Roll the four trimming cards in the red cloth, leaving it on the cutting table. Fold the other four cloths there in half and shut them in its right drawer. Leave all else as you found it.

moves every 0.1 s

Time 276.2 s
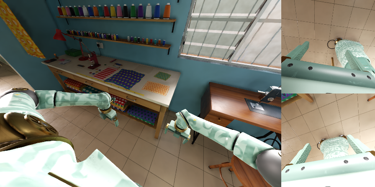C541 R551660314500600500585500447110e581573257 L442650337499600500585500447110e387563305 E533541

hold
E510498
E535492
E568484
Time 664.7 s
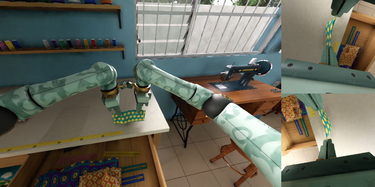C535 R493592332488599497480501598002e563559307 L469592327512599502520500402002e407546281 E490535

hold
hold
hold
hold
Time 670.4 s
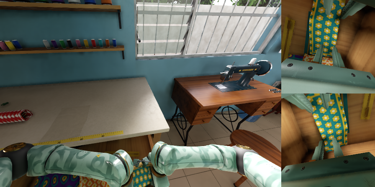C535 R509643277488599498480500598026e587598280 L486643273512599503519500402026e407580272 E490535

R501497497 L501497496500500500500
R501497494 L501497494
R502497492 L501497492
R502497490 L502497490
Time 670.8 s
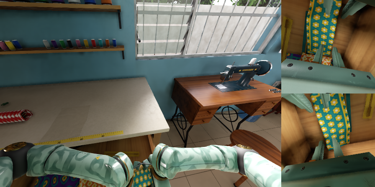C535 R509642274488599498480500598026e588597280 L486642270512599503519500402026e407580272 E490535

R502497489500500500503 L503497489500500500503
R502497489 L502497489
R502495489500500500503 L502495489
R501489491e497499503 L502489491
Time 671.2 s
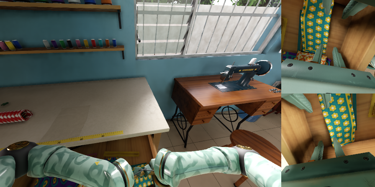C535 R510640270488599498480500598030e588597280 L487640265512599503519500402029e409579273 E490535

R501482495500500500505e496495508 L501482494500500500506
R500479499e495490513 L499478500
R499477503500500499505e494486516 L499477503500500500505
R498475505 L498476505
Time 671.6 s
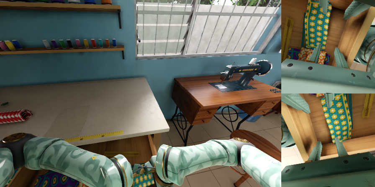C535 R510631270488599498480500598040e586594285 L487630266512599503519500402040e409573276 E490535

R498474506500500500500 L498474506e498481506
R499472506 L497472507e496480506
R498468508 L495468508e495475505
R498466509 L494467508
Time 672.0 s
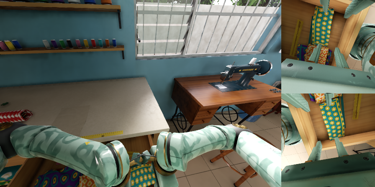C535 R509618273488599498480499598040e583584293 L485617269512599503520500402040e407564278 E490535

R498466509500500500503 L494467508500500500503
R498467508 L494467508
R497466509 L494466509
R497466509e496472512 L494467508
